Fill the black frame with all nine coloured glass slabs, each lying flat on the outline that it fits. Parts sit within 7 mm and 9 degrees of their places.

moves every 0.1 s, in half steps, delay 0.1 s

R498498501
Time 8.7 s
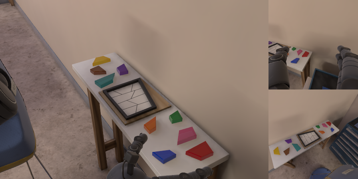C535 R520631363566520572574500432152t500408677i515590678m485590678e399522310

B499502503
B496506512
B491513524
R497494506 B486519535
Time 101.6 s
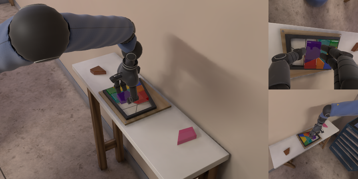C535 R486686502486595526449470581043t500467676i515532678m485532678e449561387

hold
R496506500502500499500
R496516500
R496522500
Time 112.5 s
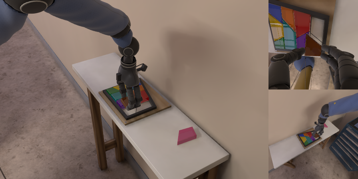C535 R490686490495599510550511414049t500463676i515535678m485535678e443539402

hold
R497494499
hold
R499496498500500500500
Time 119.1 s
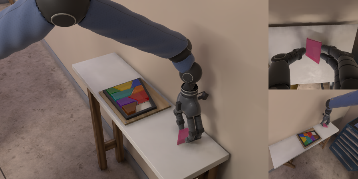C535 R546698454501600497541497409045t500466676i515534678m485534678e457552413

Rt500527491i500478494m500478494
R497492499
R497488499t500526491
R492472498
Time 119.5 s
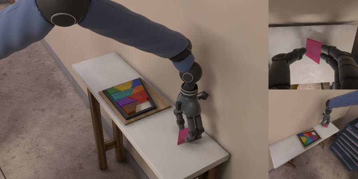C535 R546697454501600497541497409045t500467676i515534678m485534678e457551413

R487456498502500499500e489490492
R484436504503500501500e485482492
R478426518504498503500
R463440542504496503500
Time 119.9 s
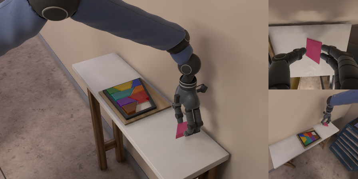C535 R543685456501600499542498409045t500467676i515534678m485534678e452544411

R447466562504496503500
R437484569505496504500
R435492573506496503500
R436496572506496503500
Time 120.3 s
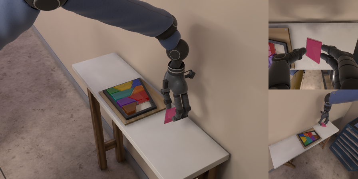C535 R532681468499600501544501410045t500467676i515534678m485534678e449541411

R436498572506494503500
R434500571506494503500
R434502571506496503500t500525492i500479494m500479494e513522495
R437510565506496503500
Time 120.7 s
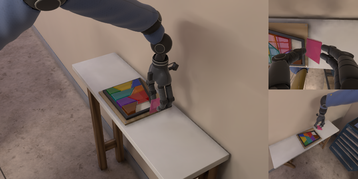C535 R518682484497600505548506412045t500467676i515534678m485534678e449541411

R441516560506496503500
R455516547506496503500
R468514533
R480508517
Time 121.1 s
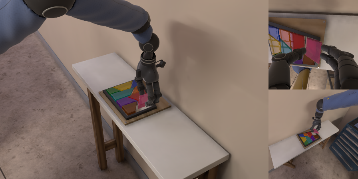C535 R508686496495600509550510414045t500467676i515534678m485534678e451545410

R489502508
hold
hold
hold
R499504498504500503500
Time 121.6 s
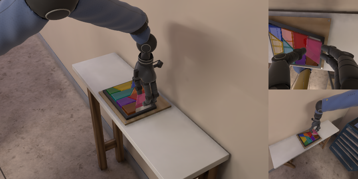C535 R506687498495599509550510414045t500467676i515534678m485534678e452546410

R500512500
R500514500501498502500
R500508500
R497506499
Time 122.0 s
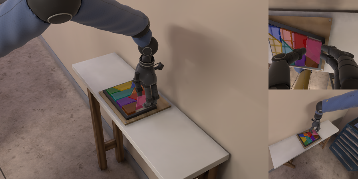C535 R506690499493599510550512415045t500467676i515534678m485534678e454548410

R497506499
R497504499
R497502499t500519494i500484496m500484496
Rt500506499i500495499m500495499
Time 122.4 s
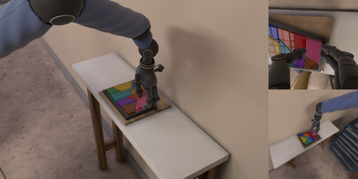C535 R506692499493599510551512415045t500467676i515534678m485534678e455550411

Rt500499500i500501500m500501500
Rt500498500i500502500m500502500
Rt500497500i500503500m500503500
Rt500497500i500503500m500503500
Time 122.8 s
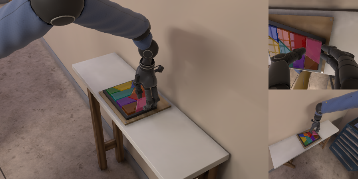C535 R506692499493599510551512415048t500464676i515536678m485535678e455550411

Rt500496500
Rm500502500
Ri500501500
hold
hold
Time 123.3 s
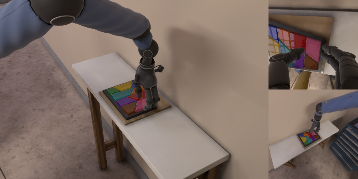C535 R506692499493599510551512415056t500460676i515538678m485539678e455550411

R497478499501500497500
R496458500500500496500t500495500i500505500m500505500
R488436502501502488500t500487500i500513500m500513500
R479424507500502482500t500485500i500515500m500514500
